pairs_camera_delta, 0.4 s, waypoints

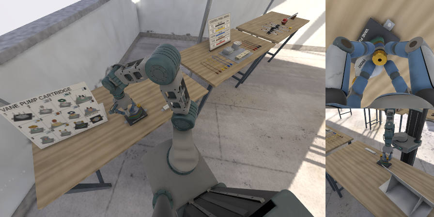R -237 19 724, 0 56 83, -46 -74 50, 31, tips 0 -25 157, 25 0 158, 0 25 158, -25 0 158. Base. Camera 719, 0 -56 -83

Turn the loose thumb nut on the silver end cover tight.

position x=+1 y=+0 z=+0 rotation rx=+0.0 ry=-30.2 rz=-45.0 grip=-1 thumb thumb_x=+0 thumb_y=+0 thumb_z=+0 index index_x=+0 index_y=+0 index_z=+0 middle middle_x=+0 middle_y=+0 middle_z=+0 ring ring_x=+0 ring_y=+0 ring_z=+0 | base forward=+0 left=+0 turn_left=+0.0
